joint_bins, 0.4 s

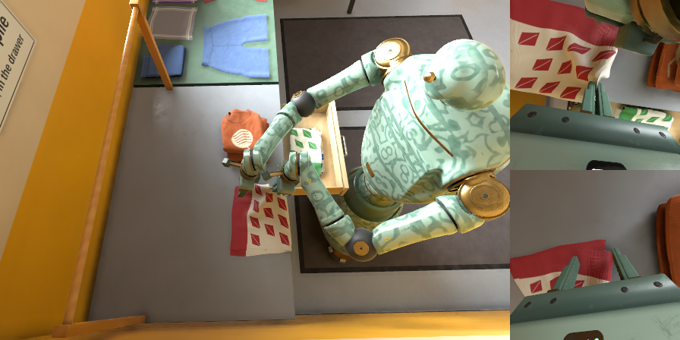R joints 65 8 -55 63 70 -104 -88, 625 -88 853, 26 -1 -96, -30 -95 -8, 60. L joints 69 7 -74 89 82 -112 93, 507 -33 893, 29 -7 -95, -29 -96 -2, 4. Torso joints 312. Base. Camera 674 317 1896, -10 -40 -91, -96 27 -1

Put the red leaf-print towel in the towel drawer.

128 127 130 127 135 120 136 146 128 128 127 130 125 128 129 0 128 128 128 128
